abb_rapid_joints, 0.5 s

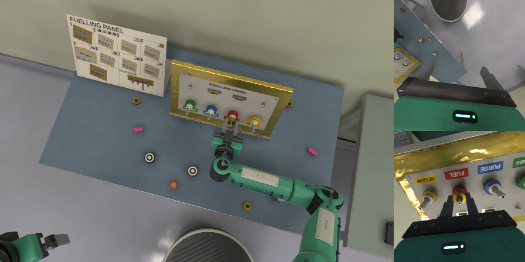R joints 26 43 -50 109 -26 -90 87, 621 -367 184, 73 -61 -31, 64 77 0, 30. L joints 152 46 -116 107 134 -99 55, 441 238 634, 0 0 -100, 0 100 0, 110. Torso joints 808. Base. Camera 371 -102 1324, 24 -11 -97, -42 -91 0
T_ROB_R: MoveAbsJ [25.6,42.6,-49.9,109.4,-25.7,-89.9,87.4], vmax, fine, tool0;
T_ROB_R: g_MoveTo 29.8;
T_ROB_L: MoveAbsJ [151.8,46.1,-116.5,107.0,134.3,-99.3,54.7], vmax, fine, tool0;
T_ROB_L: g_MoveTo 110.0;
Set_torso [807.6];
Set_base [0.0,0.0,0.0];

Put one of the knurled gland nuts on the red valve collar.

T_ROB_R: MoveAbsJ [25.8,42.6,-49.5,107.9,-25.3,-88.4,87.6], vmax, fine, tool0;
T_ROB_R: g_MoveTo 0.0;
T_ROB_L: MoveAbsJ [151.6,45.9,-116.5,106.8,134.3,-99.3,54.6], vmax, fine, tool0;
